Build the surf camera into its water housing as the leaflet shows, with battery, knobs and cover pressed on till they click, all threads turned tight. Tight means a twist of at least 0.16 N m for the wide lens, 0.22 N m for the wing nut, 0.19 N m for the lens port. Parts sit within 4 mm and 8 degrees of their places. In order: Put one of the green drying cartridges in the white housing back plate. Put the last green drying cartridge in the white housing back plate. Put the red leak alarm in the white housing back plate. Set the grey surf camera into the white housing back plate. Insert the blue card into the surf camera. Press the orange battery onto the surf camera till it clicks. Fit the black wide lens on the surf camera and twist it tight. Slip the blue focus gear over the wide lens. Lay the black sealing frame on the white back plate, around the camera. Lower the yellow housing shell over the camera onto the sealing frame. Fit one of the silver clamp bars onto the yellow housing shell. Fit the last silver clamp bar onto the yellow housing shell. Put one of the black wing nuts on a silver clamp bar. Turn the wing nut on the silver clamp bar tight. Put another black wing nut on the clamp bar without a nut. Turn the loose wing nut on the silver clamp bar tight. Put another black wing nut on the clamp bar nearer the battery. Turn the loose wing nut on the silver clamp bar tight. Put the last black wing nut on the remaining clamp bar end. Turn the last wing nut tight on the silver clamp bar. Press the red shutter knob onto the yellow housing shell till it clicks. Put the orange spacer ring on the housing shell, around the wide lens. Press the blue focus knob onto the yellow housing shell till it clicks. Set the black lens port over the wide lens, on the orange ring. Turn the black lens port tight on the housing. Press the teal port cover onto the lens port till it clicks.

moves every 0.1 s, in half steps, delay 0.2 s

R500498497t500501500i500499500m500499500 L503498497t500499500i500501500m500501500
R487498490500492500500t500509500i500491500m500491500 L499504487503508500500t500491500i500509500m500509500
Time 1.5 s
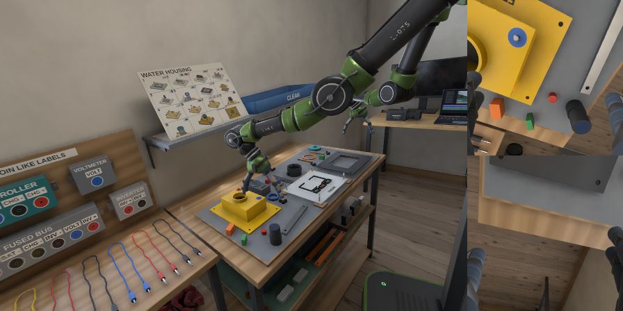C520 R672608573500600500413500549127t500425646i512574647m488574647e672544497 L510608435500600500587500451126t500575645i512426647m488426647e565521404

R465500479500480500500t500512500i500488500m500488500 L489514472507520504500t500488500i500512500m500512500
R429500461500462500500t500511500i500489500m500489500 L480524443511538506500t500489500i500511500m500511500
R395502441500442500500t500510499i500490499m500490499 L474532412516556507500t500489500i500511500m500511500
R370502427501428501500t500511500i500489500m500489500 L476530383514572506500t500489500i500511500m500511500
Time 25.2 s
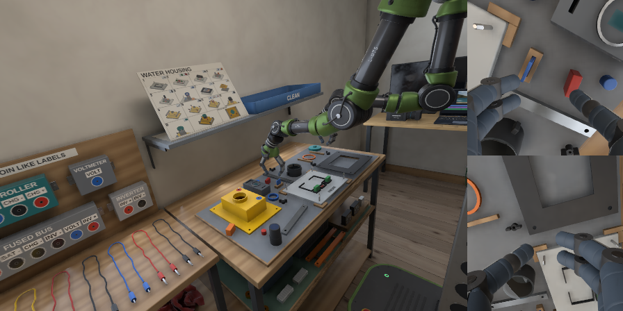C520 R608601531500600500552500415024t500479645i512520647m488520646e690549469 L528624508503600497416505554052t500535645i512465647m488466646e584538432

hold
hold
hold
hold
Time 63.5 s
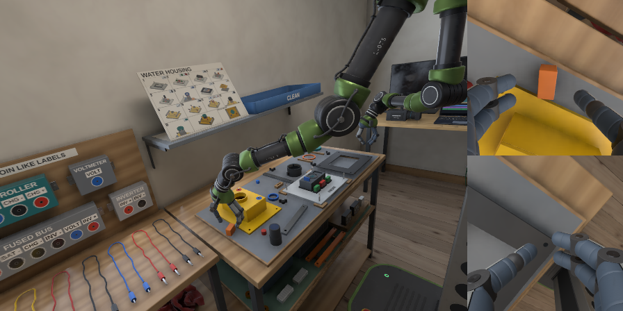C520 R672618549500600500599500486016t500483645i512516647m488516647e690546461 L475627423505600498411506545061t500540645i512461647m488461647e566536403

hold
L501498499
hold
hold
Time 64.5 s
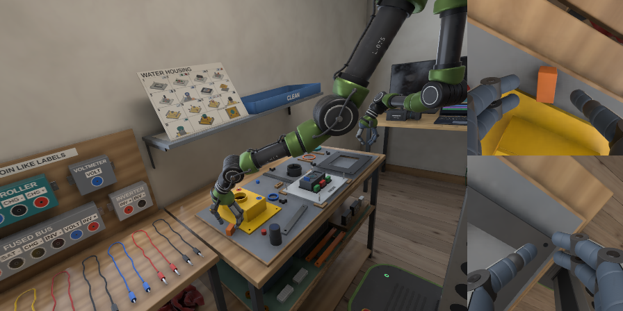C520 R672618549500600500599500486016t500483645i512516647m488516647e690546462 L475630423505600497410505544052t500535645i512466647m488466647e564535404

Lt500495500i500505500m500505500
L504508499t500495500i500506500m500506500
Lt500495500i500506500m500506500
Lt500496500i500506500m500506500
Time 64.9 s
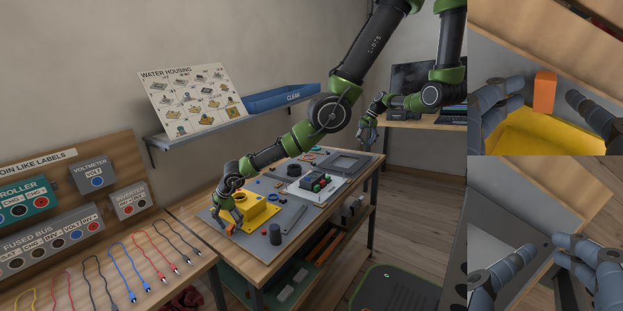C520 R672618549500600500599500486016t500483645i512516647m488516647e690546462 L475634424505600497410506544040t500529645i512472647m488472647e561533404

Lt500496500i500506500m500506500
Lt500496500i500506500m500506500
Lt500496500i500506500m500506500
Lt500496500i500506500m500506500
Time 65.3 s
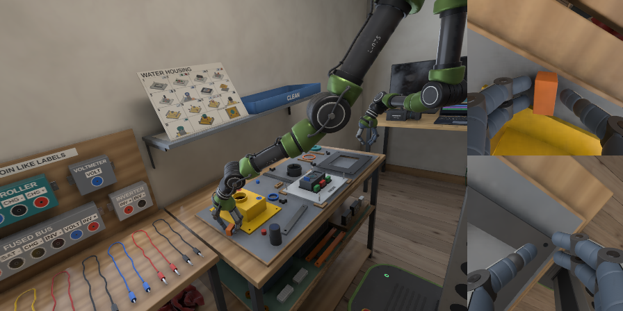C520 R672618549500600500599500486016t500483645i512516647m488516647e690546461 L475635424505600497410505544028t500524645i512479647m488479647e561533404

Lt500496501i500506500m500506500
Lt500498500i500506499m500506499
Lt500492497i500506497m500506497
Lt500477489i500517492m500517492
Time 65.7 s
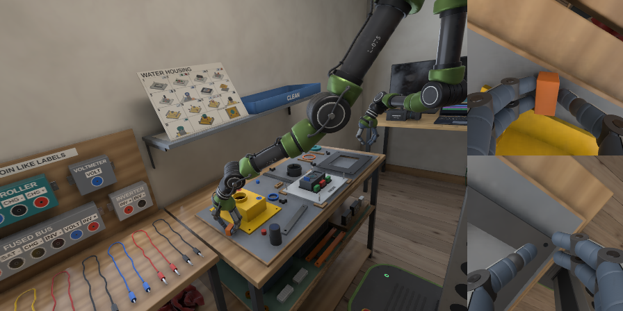C520 R672618549500600500599500486016t500483645i512516647m488516647e690546462 L475635424505600497410505544019t500520646i512484647m488484647e561533404

Lt500465479i500527486m500527486
Lt500463476i500530484m500530484
Lt500464478
Lt500465479i500531484m500531484
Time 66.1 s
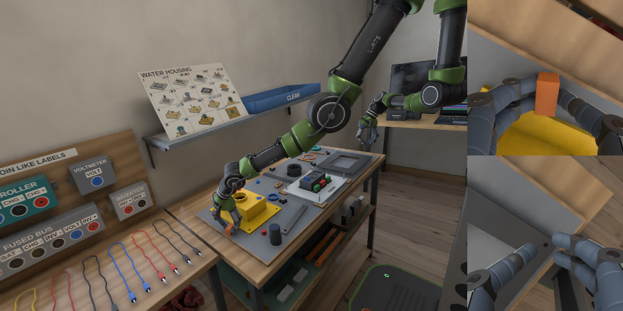C520 R672618549500600500599500486016t500483645i512516647m488516647e690546462 L475635424505600497410505544015t500517644i512485646m488485646e561533404

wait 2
L503486500
L504470501501502501500
L517438511501508501500
L535410521500516500500
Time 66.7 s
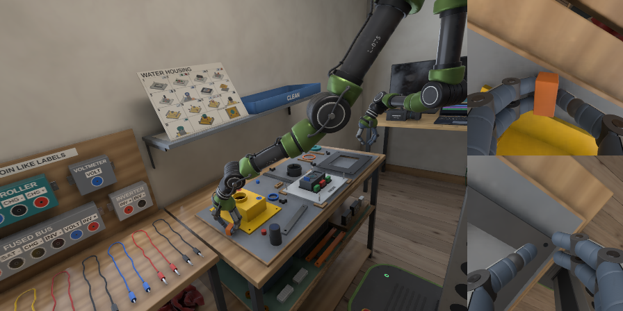C520 R672618549500600500599500486016t500483645i512516647m488516647e690546461 L475634424505600497410505544015t500517644i512485646m488485646e562534404

L562386537500530500500
L585378551499540499500
L612400569499554499500
L630432582499564499500
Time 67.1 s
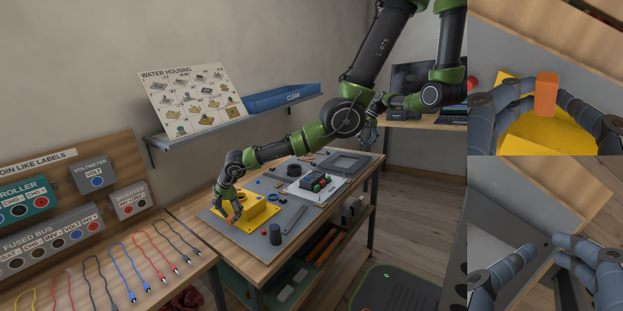C520 R672618549500600500599500486016t500483645i512516647m488516647e690546461 L480620427504600497415505553015t500517644i512485646m488485646e577540403

L644466590499572499500
L649486594499576499500
L652496597499578499500
L652500597500578497500
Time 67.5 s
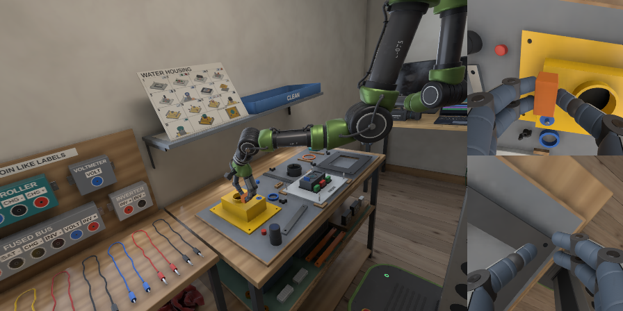C520 R672618549500600500599500486016t500483645i512516647m488516647e690546462 L500609441502600495438506578015t500517644i512485646m488485646e593545401

L653500599500578497500
L654502597500578497500
L654502597500578497500
L653502596499578499500
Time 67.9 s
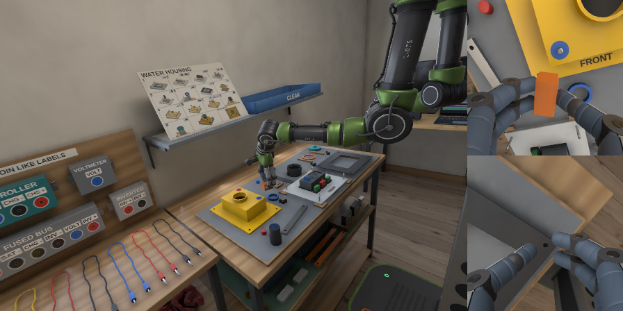C520 R672618549500600500599500486016t500483645i512516647m488516647e690546462 L524609456500600493476507597015t500517644i512485646m488485646e603546399

L652502597499578499500
L652502597499578499500
L653502599500578497500
L652506597500576497500
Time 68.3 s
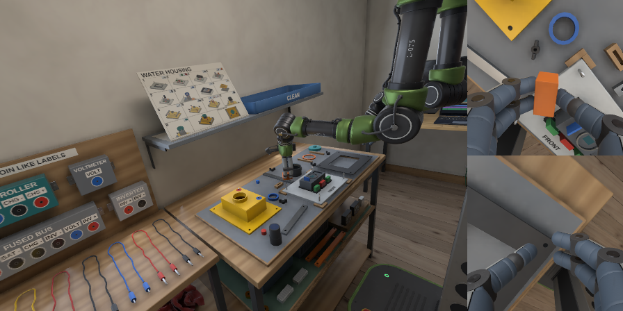C520 R672618549500600500599500486016t500483645i512516647m488516647e690546462 L547609472497600492519509598015t500517644i512485646m488485646e606546398

L647524593500574497500
L636544585501568499500
L612556569501556499500t500466480i500532483m500532483
R500498497 L584556552501542499500
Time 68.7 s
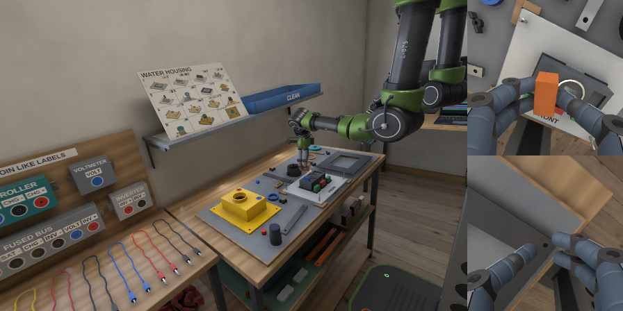C520 R672618549500600500599500486016t500483645i512516647m488516647e690546462 L571611488494600493557510582015t500517644i512485646m488485646e604546402

L551540531501526499500
L527522516
hold
hold
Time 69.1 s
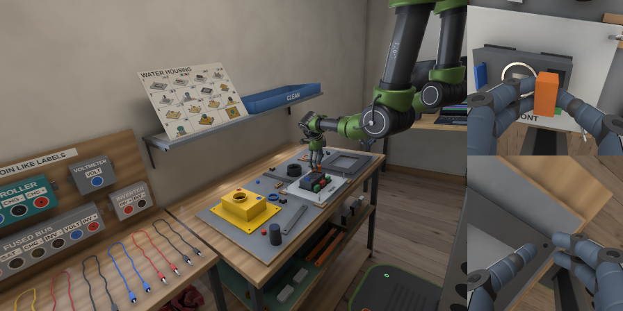C520 R672618549500600500599500486016t500483645i512516647m488516647e690546461 L583619496492600494574510567015t500517644i512485646m488485646e603545408

hold
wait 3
L497500497
hold
hold
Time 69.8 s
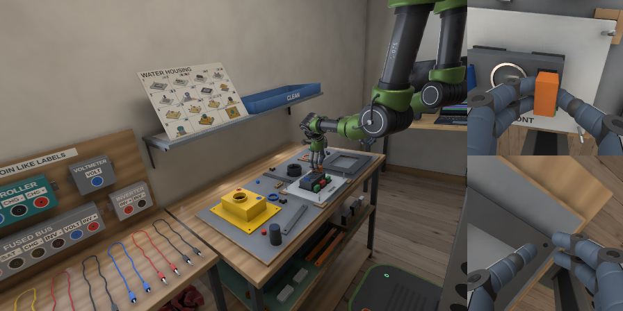C520 R672618549500600500599500486016t500483645i512516647m488516647e690546461 L584620497493600495574509566015t500517644i512485646m488485646e603545408

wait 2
L500500497
L499502496497500500500
L499504496
hold
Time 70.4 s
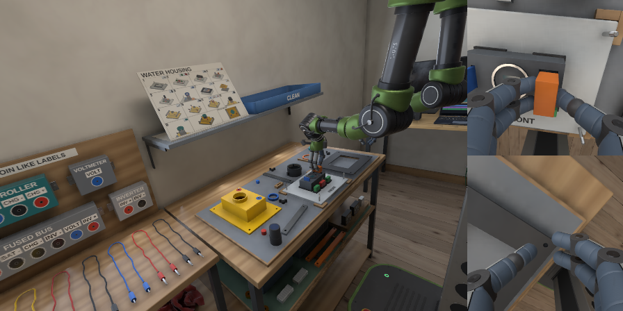C520 R672618549500600500599500486016t500483645i512516647m488516647e690546461 L584620497493600495574509566015t500517644i512485646m488485646e603545408

L500502497
L501502499
L501504499
L501506499
